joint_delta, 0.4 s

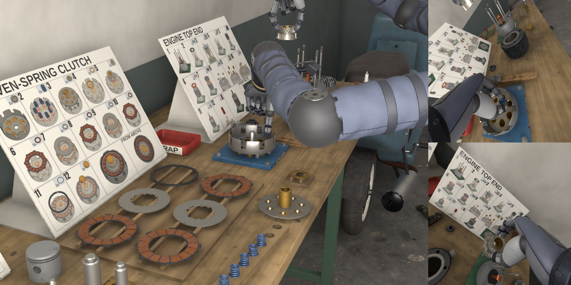R joints 87 57 -55 96 69 -91 32, 585 -331 264, 0 0 -100, 100 -1 0, 38, tips 15 19 124, 24 72 125, 6 73 125, -10 43 56, -22 42 51. L joints 78 30 -78 94 84 -60 -6, 544 4 75, 0 0 -100, -37 93 0, 4, tips 15 -33 124, 16 -58 125, 7 -45 63, -10 -43 56, -22 -42 51. Torso joints 636. Base. Camera 221 1205 532, 33 -87 -37, -93 -36 0

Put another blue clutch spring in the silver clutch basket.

R501500500500500499500485t502528492i498486497m500486496r500499500l501499501 L495499499498496504498496t501489497i502510496m500500500r500500500l501501501 B500500500
